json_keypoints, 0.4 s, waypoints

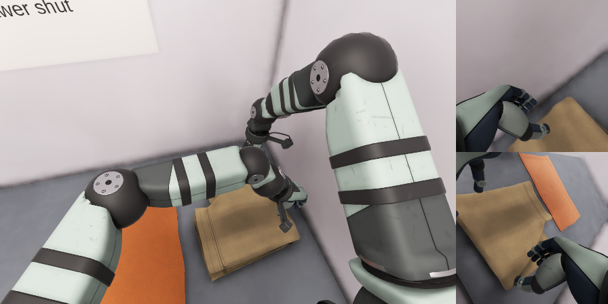R 512 -236 968, 6 -43 -90, -14 89 -44, 41, tips 13 13 104, 18 66 105, 3 66 106, -11 66 102. L 351 -265 965, -1 5 -100, -15 99 5, 40, tips 13 -13 105, 18 -66 105, 3 -66 105, -10 -66 102. Base. Head -17 49. Camera 130 -24 1524, 63 -19 -75, -29 -96 0
{"right": {"points": [504.8, -183.8, 1075.6, 516.4, -262.9, 981.1, 507.8, -209.1, 954.5], "thumb": [12.6, 12.6, 104.2], "index": [17.6, 65.7, 105.2], "middle": [3.4, 66.1, 105.5], "ring": [-10.5, 66.1, 102.0]}, "left": {"points": [351.9, -270.8, 1084.6, 346.5, -235.2, 966.2, 355.6, -294.4, 963.2], "thumb": [12.6, -13.0, 104.7], "index": [17.5, -65.6, 105.0], "middle": [3.3, -65.6, 105.2], "ring": [-10.4, -66.0, 102.1]}, "base": [0.0, 0.0, 0.000], "head": [-0.299, 0.850]}

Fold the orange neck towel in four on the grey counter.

{"right": {"points": [506.7, -179.8, 1089.5, 517.2, -259.0, 995.1, 509.5, -205.3, 968.5], "thumb": [12.3, 12.7, 104.2], "index": [17.6, 65.5, 105.2], "middle": [3.3, 65.9, 105.5], "ring": [-10.0, 65.9, 102.0]}, "left": {"points": [350.5, -267.9, 1098.5, 346.2, -230.5, 980.6, 354.5, -290.2, 976.9], "thumb": [12.5, -12.8, 104.9], "index": [17.6, -66.1, 105.5], "middle": [3.3, -65.5, 105.3], "ring": [-10.3, -66.1, 102.1]}, "base": [-0.1, -0.2, 0.000], "head": [-0.301, 0.851]}
